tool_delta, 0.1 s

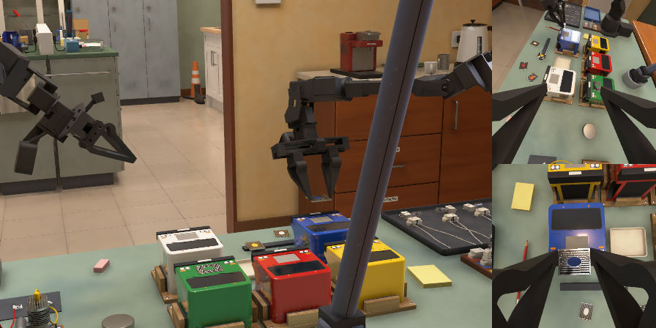R 133 366 1205, 14 91 -39, -94 0 -33, 39. L -201 244 1024, 73 66 19, 36 -13 -92, 66. Camera 494, 0 25 97, 100 2 0

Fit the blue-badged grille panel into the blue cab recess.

R506502508500501501498 L500500500
